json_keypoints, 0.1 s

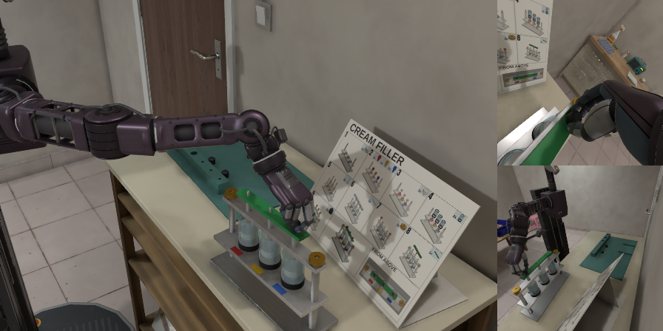R 556 -592 239, 0 0 -100, 48 -88 0, 17, tips 13 24 105, 21 54 105, 5 53 105, -9 35 47, -18 35 43. Base. Camera 204 -1329 862, 28 81 -52, 94 -34 -1
{"arm": {"points": [556.5, -592.0, 359.2, 547.5, -575.8, 239.3, 565.0, -608.1, 239.2], "thumb": [13.2, 24.2, 104.5], "index": [20.6, 54.0, 105.3], "middle": [5.3, 53.1, 105.2], "ring": [-8.6, 35.3, 47.5], "little": [-18.1, 34.7, 43.3]}, "base": [0.0, 0.0, 0.000]}

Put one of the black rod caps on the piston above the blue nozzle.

{"arm": {"points": [557.0, -592.4, 357.8, 545.9, -572.8, 237.8, 567.2, -611.9, 237.7], "thumb": [13.2, 19.2, 104.5], "index": [20.6, 59.0, 105.3], "middle": [5.3, 58.1, 105.2], "ring": [-8.7, 34.0, 47.4], "little": [-17.8, 34.7, 43.2]}}
